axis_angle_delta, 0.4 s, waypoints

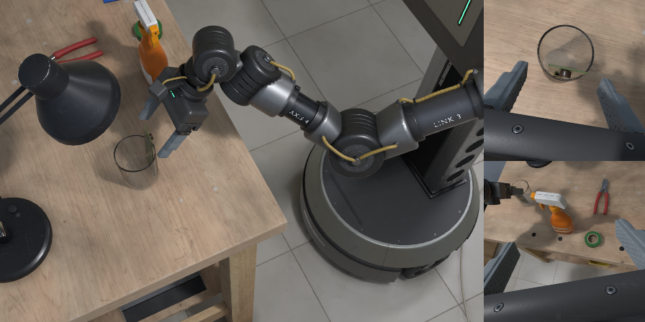R 458 -339 387, 71 28 -64, 37 -93 -1, 110. L 702 -20 132, 61 0 -79, 0 -100 0, 80. Camera 818 588 1154, -20 -42 -88, -90 44 0

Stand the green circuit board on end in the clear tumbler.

right position: 0.0 0.0 0.0
left position: -4.7 -2.3 4.3; rotation: -0.65 -0.72 -0.26 0.1; gripper: 11.0
